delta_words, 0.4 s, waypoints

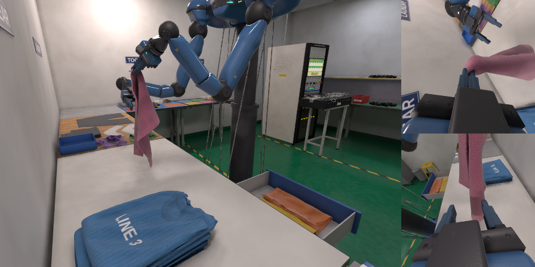R -325 172 1048, 55 47 -69, -78 0 -62, 61. L -275 -10 909, -72 57 40, 50 82 -28, 4. Base. Camera 1278, 0 29 96, 100 1 0

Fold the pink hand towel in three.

R up 1 away 1 tipaway 0 L right 1 up 1 away 1 tipaway 0 close 4 B500500500
